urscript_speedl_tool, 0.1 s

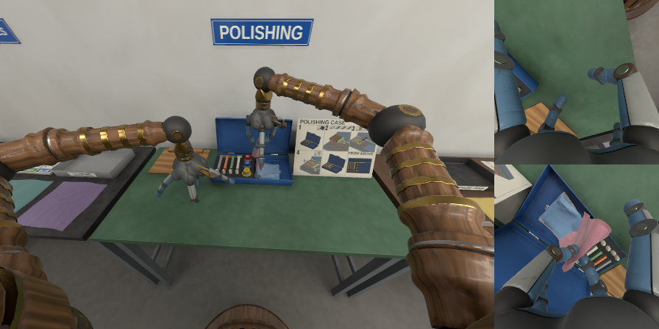R 64 447 643, 0 100 -1, -100 0 4, 0, tips 0 -6 179, 116 0 177, 0 13 179, -116 0 177. L -206 531 437, 1 100 0, 22 0 -98, 66, tips 0 42 179, 146 0 157, 0 -43 178, -146 0 157. Base. Camera 1499, 0 66 75, 100 0 0

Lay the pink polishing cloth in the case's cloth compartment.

speedl(in_tool([-0.057, -0.002, 0.051, 0.00, 0.00, 0.00]), a=5) # right
rq_move(255) # right
set_thumb([0.000, 0.000, 0.000]) # right
set_index([0.000, 0.000, 0.000]) # right
set_middle([0.000, 0.000, 0.000]) # right
set_ring([0.000, 0.000, 0.000]) # right
speedl(in_tool([0.000, 0.000, 0.000, 0.00, 0.00, 0.00]), a=5) # left
rq_move(169) # left
set_thumb([0.000, 0.000, 0.000]) # left
set_index([0.000, 0.000, 0.000]) # left
set_middle([0.000, 0.000, 0.000]) # left
set_ring([0.000, 0.000, 0.000]) # left
set_base([0.000, 0.000, 0.00])
